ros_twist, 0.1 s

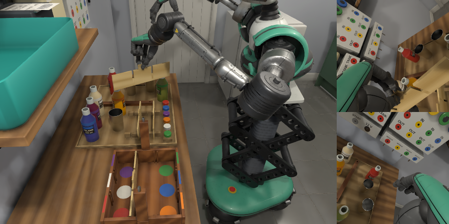R 484 -4 371, 0 0 -100, 100 0 0, 96, tips 15 -12 123, 21 106 124, 4 106 125, -13 107 122, -28 104 102. L 523 265 285, 29 7 -95, -65 75 -14, 0, tips 15 -42 124, 24 -55 125, 7 -55 125, -10 -42 56, -22 -42 51. Base. Camera 299 1026 641, 14 -80 -58, -99 -17 0

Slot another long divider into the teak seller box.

right_twist: {linear: {x: 0.000, y: 0.000, z: 0.000}, angular: {x: 0.00, y: 0.00, z: 0.00}}
right_gripper: {position: 0.096}
right_thumb: {thumb_x: 0.000, thumb_y: 0.000, thumb_z: 0.000}
right_index: {index_x: 0.000, index_y: 0.000, index_z: 0.000}
right_middle: {middle_x: 0.000, middle_y: 0.000, middle_z: 0.000}
right_ring: {ring_x: 0.000, ring_y: 0.000, ring_z: 0.000}
right_little: {little_x: 0.000, little_y: 0.000, little_z: 0.000}
left_twist: {linear: {x: -0.105, y: 0.199, z: 0.054}, angular: {x: 0.05, y: 0.03, z: 0.69}}
left_gripper: {position: 0.000}
left_thumb: {thumb_x: 0.000, thumb_y: 0.000, thumb_z: 0.000}
left_index: {index_x: 0.000, index_y: 0.000, index_z: 0.000}
left_middle: {middle_x: 0.000, middle_y: 0.000, middle_z: 0.000}
left_ring: {ring_x: 0.000, ring_y: 0.000, ring_z: 0.000}
left_little: {little_x: 0.000, little_y: 0.000, little_z: 0.000}
cmd_vel: {linear: {x: 0.000, y: 0.000}, angular: {z: 0.00}}
